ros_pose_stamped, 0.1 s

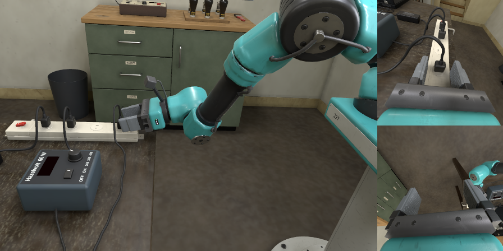R 503 -263 371, 0 0 -100, 0 100 0, 94. L 815 -42 58, 96 6 -26, 6 -100 0, 50. Camera 688 620 447, -6 -85 -52, -100 2 7
right_pose: {position: {x: 0.5026, y: -0.2633, z: 0.3708}, orientation: {x: 0.000, y: 1.000, z: 0.000, w: 0.000}}
right_gripper: {position: 0.0940}
left_pose: {position: {x: 0.8155, y: -0.0422, z: 0.0581}, orientation: {x: -0.792, y: -0.022, z: -0.609, w: 0.019}}
left_gripper: {position: 0.0496}

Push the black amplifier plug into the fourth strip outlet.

right_pose: {position: {x: 0.5026, y: -0.2632, z: 0.3708}, orientation: {x: 0.000, y: 1.000, z: 0.000, w: 0.000}}
left_pose: {position: {x: 0.8022, y: -0.0432, z: 0.0661}, orientation: {x: -0.792, y: -0.021, z: -0.609, w: 0.020}}
